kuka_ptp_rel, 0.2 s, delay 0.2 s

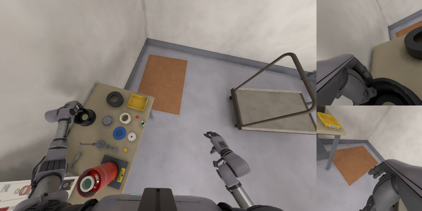R joints -53 35 131 7 -38 22, 230 -339 173, 0 0 -100, 99 15 0, 96, tips 15 -12 123, 26 105 124, 5 106 125, -16 106 122, -40 102 103. L joints 5 41 68 42 -41 -1, 465 619 126, 0 1 -100, -97 -24 0, 6, tips 15 -33 124, 21 -54 125, 5 -55 125, -12 -42 56, -28 -40 51. Torso joints 558. Base. Camera 215 1 924, 35 1 -94, 2 -100 0

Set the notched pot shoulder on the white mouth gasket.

R: PTP_REL {A1 -0.02, A2 0.07, A3 -0.01, A4 -0.03, A5 0.03, A6 0.08}
L: PTP_REL {A1 -1.63, A2 2.77, A3 8.31, A4 0.93, A5 -4.57, A6 2.81}
L: GRIP(0.0)
